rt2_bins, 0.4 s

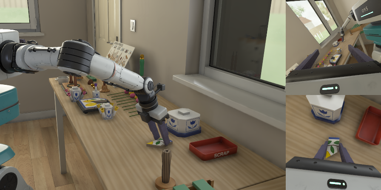R 235 -681 25, 34 -22 -91, -56 -83 0, 48. L 453 158 310, -13 -99 -7, -90 14 -40, 128. Base. Camera -767 -887 521, 92 26 -30, 28 -96 2

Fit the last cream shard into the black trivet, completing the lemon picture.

0 136 137 148 128 128 127 180 128 128 128 128 128 128 0 128 128 128
